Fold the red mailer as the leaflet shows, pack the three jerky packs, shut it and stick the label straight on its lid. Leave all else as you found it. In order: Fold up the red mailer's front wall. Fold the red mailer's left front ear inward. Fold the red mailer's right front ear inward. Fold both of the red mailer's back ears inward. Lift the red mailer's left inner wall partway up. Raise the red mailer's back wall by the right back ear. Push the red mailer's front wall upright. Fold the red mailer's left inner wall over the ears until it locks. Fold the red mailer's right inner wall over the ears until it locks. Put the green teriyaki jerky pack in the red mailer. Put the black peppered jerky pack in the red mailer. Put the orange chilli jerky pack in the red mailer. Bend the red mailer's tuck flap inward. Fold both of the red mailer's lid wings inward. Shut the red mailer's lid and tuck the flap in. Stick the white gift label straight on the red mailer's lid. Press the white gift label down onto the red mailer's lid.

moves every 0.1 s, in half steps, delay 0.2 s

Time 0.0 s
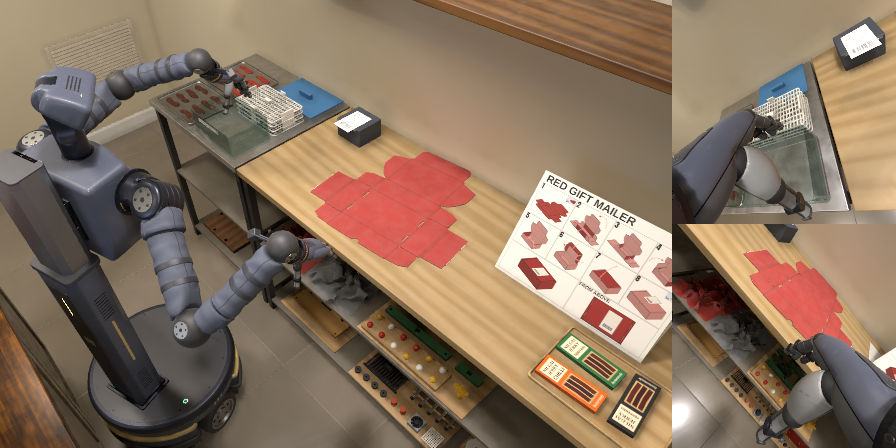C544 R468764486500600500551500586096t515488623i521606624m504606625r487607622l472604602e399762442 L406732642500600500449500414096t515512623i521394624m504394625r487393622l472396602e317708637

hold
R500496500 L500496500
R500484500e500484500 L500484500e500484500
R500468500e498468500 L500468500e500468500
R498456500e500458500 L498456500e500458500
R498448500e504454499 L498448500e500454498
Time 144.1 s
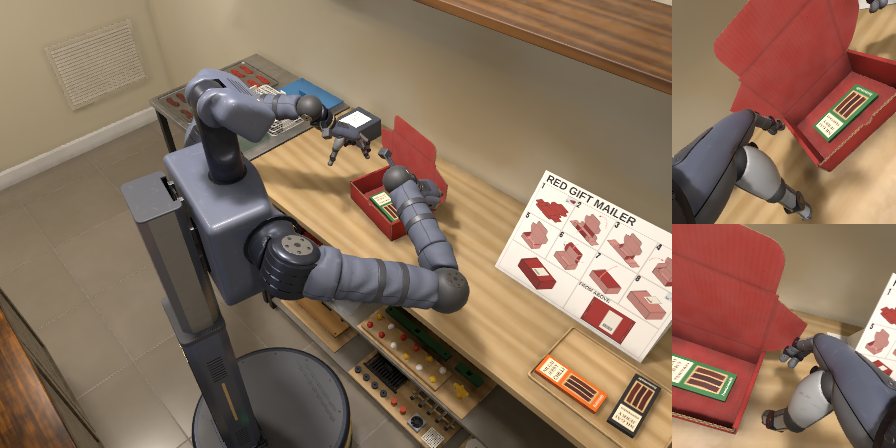C544 R545749529488595529592499539068t515505624i524588625m506588625r490540566l478539559e545718430 L496749585500600500405500470096t515512623i523396625m506393625r490460566l478461560e396710602

R598472467502520501500
R599476465500522500500
R595484453500522500500
R587494436500522500500e498484458
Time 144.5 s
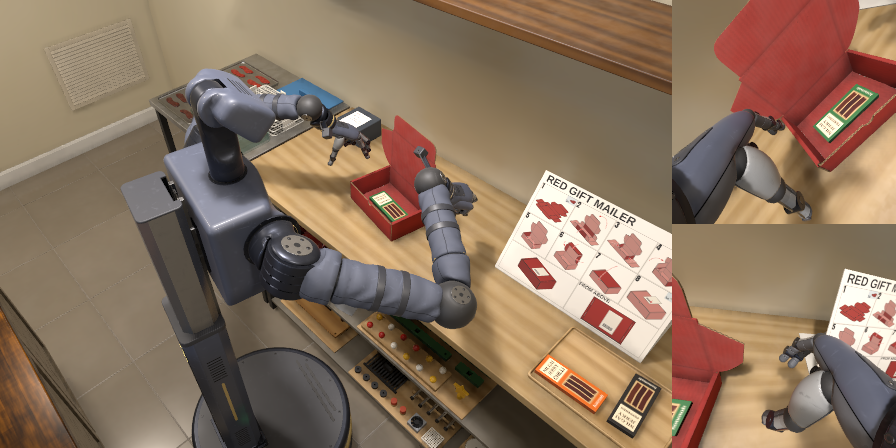C544 R565743520491594533597500526068t515505624i524588625m506588625r490540566l478539559e546714418 L496749585500600500405500470096t515512623i523396625m506393625r490460566l478461560e396710602

R574506423498522499500
R563512414500522500500
R558518411500522500500
R555520407500522500500
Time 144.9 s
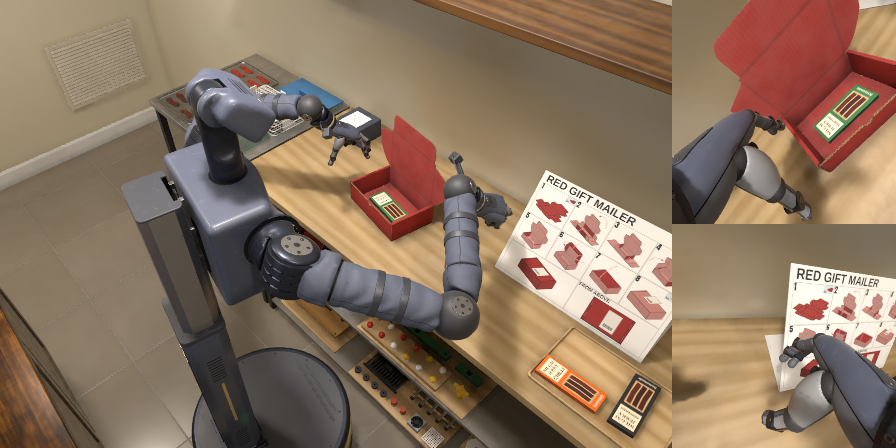C544 R584743505496594534600500510068t515505624i524588625m506588625r490540566l478539559e545711409 L496749585500600500405500470096t515512623i523396625m506393625r490460566l478461560e396710602

R554520406500520500500e480492441
R554520406498520499500e482486446
R553520408498522499500
R553522408500522500500
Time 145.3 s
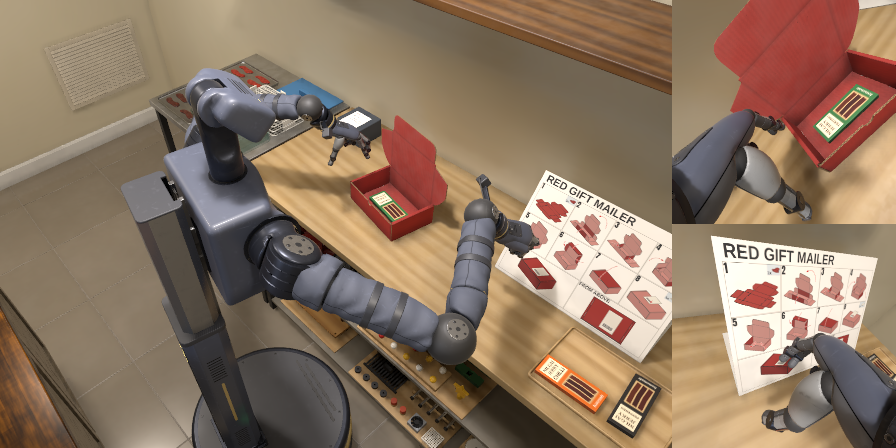C544 R596747485502594534600501494068t515505624i524588625m506588625r490540566l478539559e541711396 L496749585500600500405500470096t515512623i523396625m506393625r490460566l478461560e396710602

R554520409500520500500
R556520407500520500500
R554520406500522500500
R553520408501522498500
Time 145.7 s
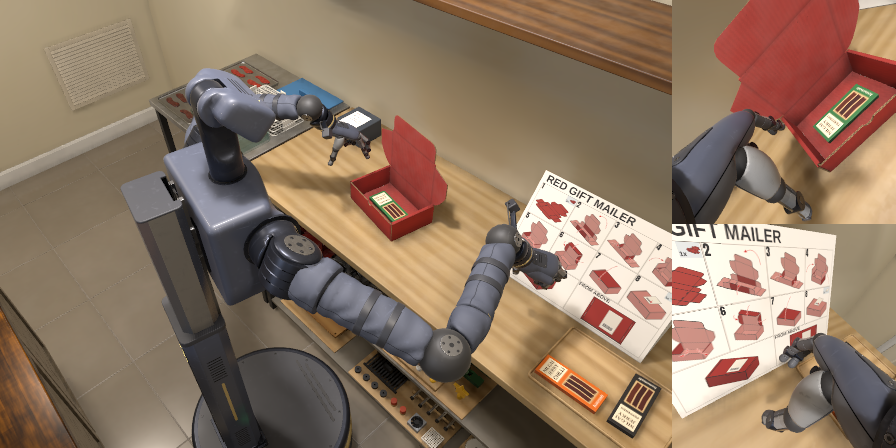C544 R608751464507594533597501478068t515505624i524588625m506588625r490540566l478539559e537709386 L496749585500600500405500470096t515512623i523396625m506393625r490460566l478461560e396710602

R553520411499520497500e488490478
R553522408498520499500
R553520408500522500500
R554520406500522500500
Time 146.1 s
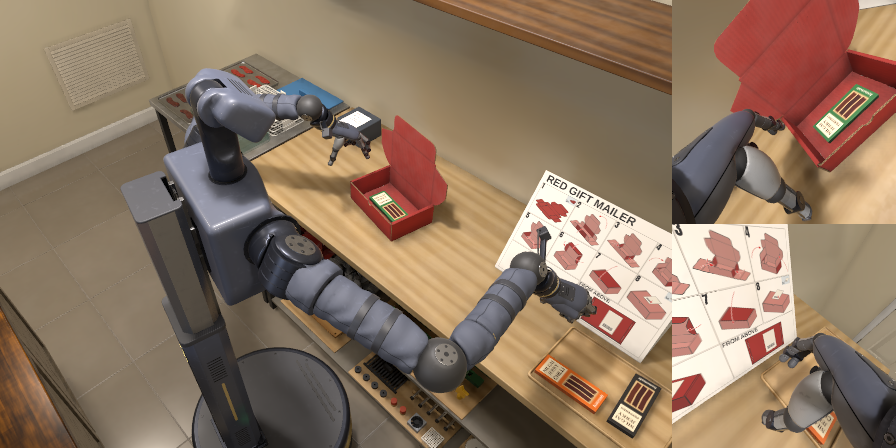C544 R621756444513594532593500463068t515505624i524588625m506588625r490540566l478539559e534708381 L496749585500600500405500470096t515512623i523396625m506393625r490460566l478461560e396710602

R554520409500522500500
R554520409500520500500
R554520409498520499500
R554518409498522499500
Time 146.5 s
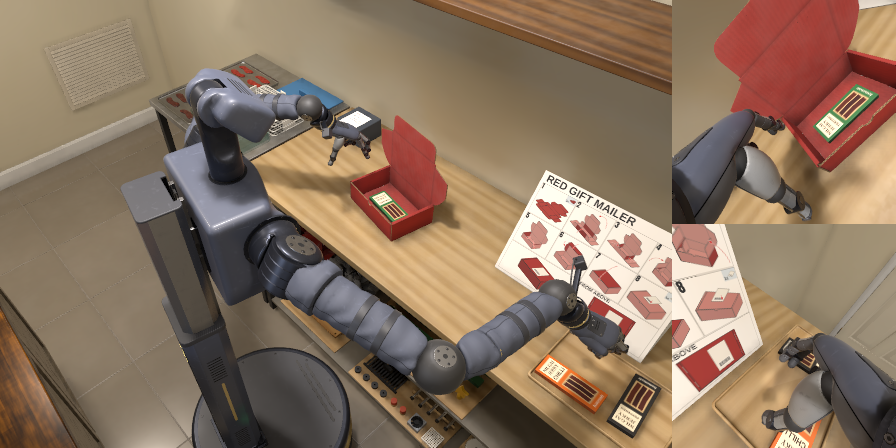C544 R633761424517594530585501448068t515505624i524588625m506588625r490540566l478539559e533709380 L496749585500600500405500470096t515512623i523396625m506393625r490460566l478461560e396710602

R553518411498522499500
R554520409499522497500
R542516429499516497500
R519506469498508499500
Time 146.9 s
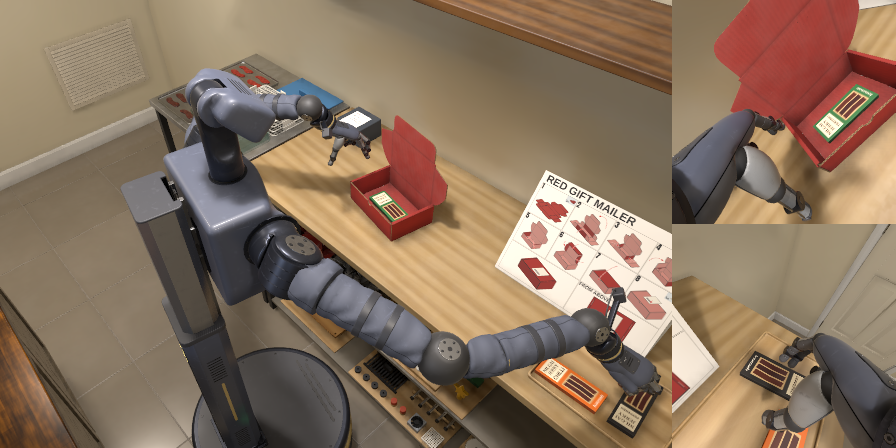C544 R645765403521594526576501435068t515505624i524588625m506588625r490540566l478539559e536711386 L496749585500600500405500470096t515512623i523396625m506393625r490460566l478461560e396710602

R505500496
hold
hold
R502538504
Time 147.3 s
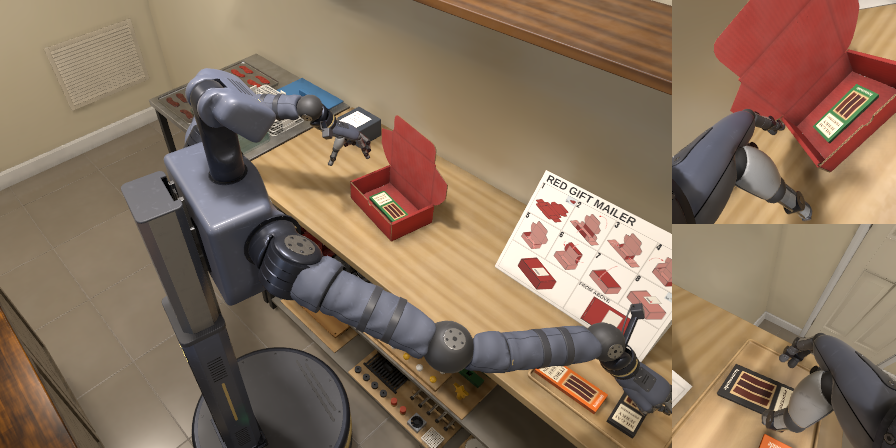C544 R649767396523594525573500431068t515505624i524588625m506588625r490540566l478539559e540712392 L496749585500600500405500470096t515512623i523396625m506393625r490460566l478461560e396710602

R504574505
R501572506
R499548502t500504500i500496500m500496500
R500524500t500505500i500495500m500495500
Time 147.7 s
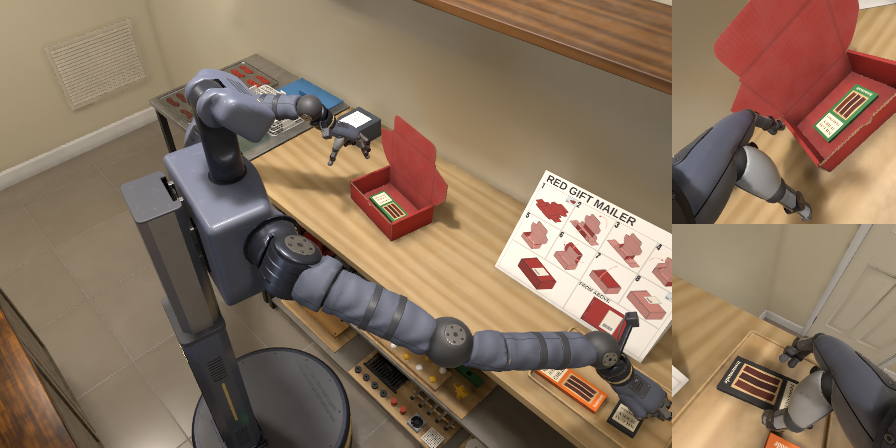C544 R649777397523594525573500431068t515505624i524588625m506588625r490540566l478539559e541715397 L496749585500600500405500470096t515512623i523396625m506393625r490460566l478461560e396710602

R500508500t500505500i500495500m500495500
R500502500t500505500i500495500m500495500
Rt500504500i500495500m500495500
R500502500t500504500i500495500m500499500
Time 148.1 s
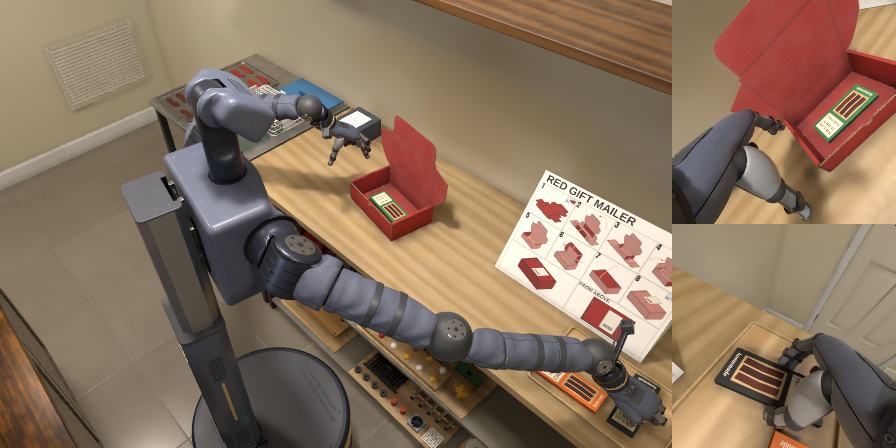C544 R649781397524594525573500431058t515510624i524583625m506583625r490540566l478539559e541717401 L496749585500600500405500470096t515512623i523396625m506393625r490460566l478461560e396710602

R500502500i500499500m500499500
Rt500511499i499496500m500496499r500500498l501500498
Rt501518498i499493499m500492498r500500497
R500502500i499492499r500500497l501500497
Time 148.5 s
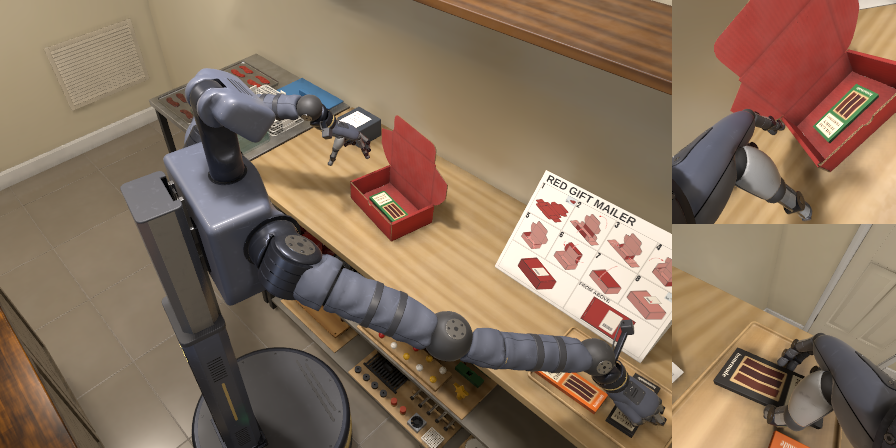C544 R649782397524594525573500431054t515511624i524580625m506582625r490540566l478539559e541718402 L496749585500600500405500470096t515512623i523396625m506393625r490460566l478461560e396710602

Rt501518498i499490499m500490499r500500497
R500494500r500500497l500500498
R500456500r500500497l500500498e496476465
R499416502i499493499m500490497r500500497l500501498
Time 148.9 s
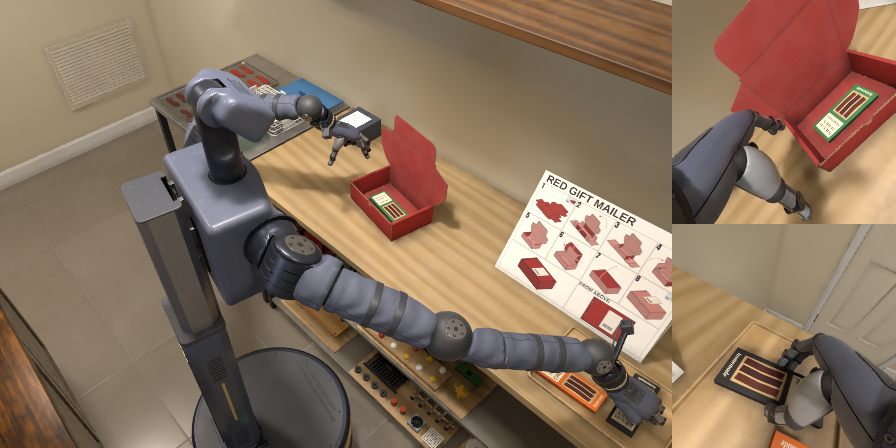C544 R649782397524594525573500431052t515513624i524579625m506580625r490540562l479539556e541718402 L496749585500600500405500470096t515512623i523396625m506393625r490460566l478461560e396710602

R487404518502496501500t501519497m500487496r500501497l500501498
R472414541502490501500
R460442564500484500500t500519497m500487497r500501498l500501498
R451468582500480500500
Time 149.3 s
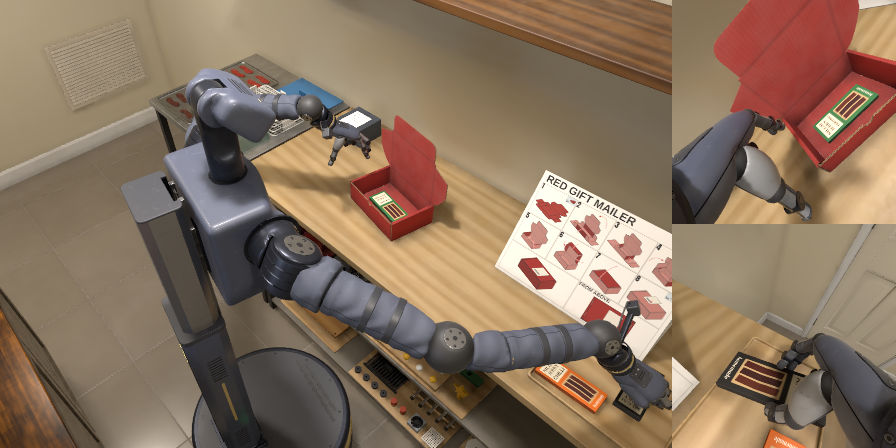C544 R648765400523594526574500433049t516514624i523576625m506581625r490540558l479540553e539711392 L496749585500600500405500470096t515512623i523396625m506393625r490460566l478461560e396710602

R448482590502480501500
R447484592502480501500r499501499l500501499e489490479
R446482591500478500500
R446482591500478500500
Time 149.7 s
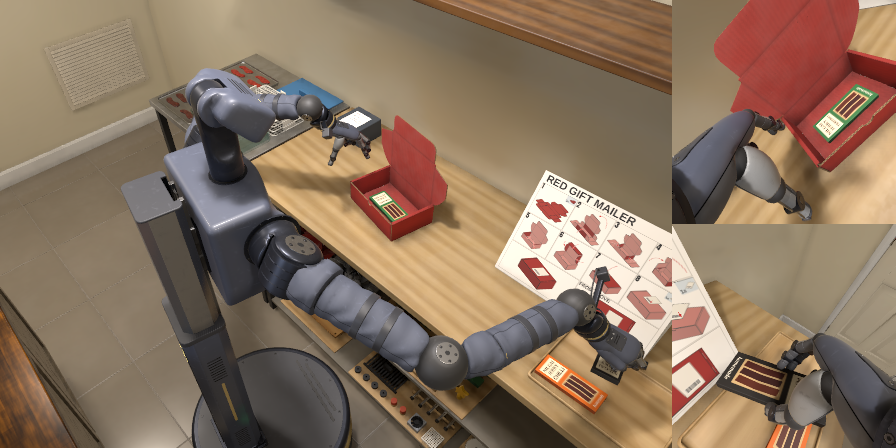C544 R637758418519594528582500443049t515514624i523576625m506581625r490541557l478541552e535709382 L496749585500600500405500470096t515512623i523396625m506393625r490460566l478461560e396710602

R446484591502478501500r500502499
R447484592502478501500
R448482590502480501500
R448482590502480501500e509498513
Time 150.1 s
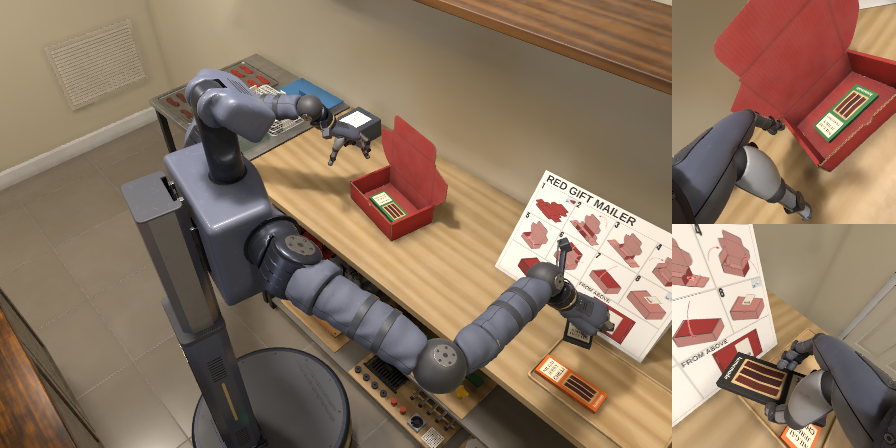C544 R625755438515594531590500457049t515514624i523576625m506581625r490543556l478542551e534707380 L496749585500600500405500470096t515512623i523396625m506393625r490460566l478461560e396710602

R447482589500478500500
R446482591499478502500
R446482591499480502500
R447484589500480500500
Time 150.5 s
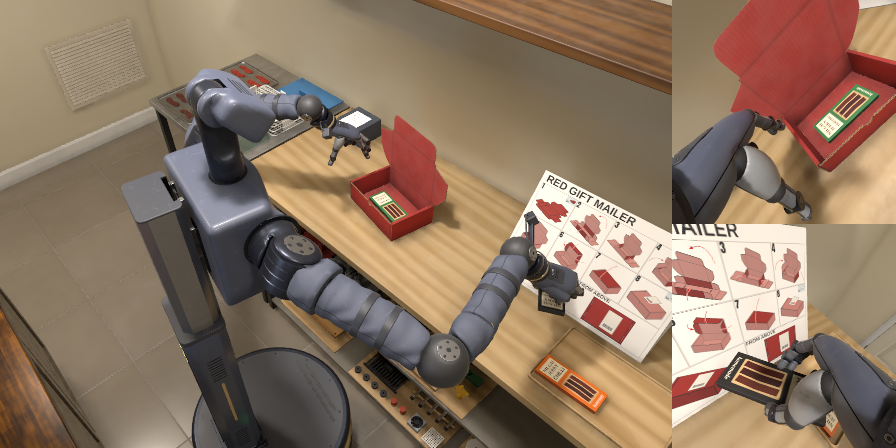C544 R613751458510594533596500472049t515514624i523576625m506581625r490543556l478542551e535708382 L496749585500600500405500470096t515512623i523396625m506393625r490460566l478461560e396710602

R447484589502480501500
R447482589502480501500e520502540
R448482590500478500500e520498543
R447482589500478500500
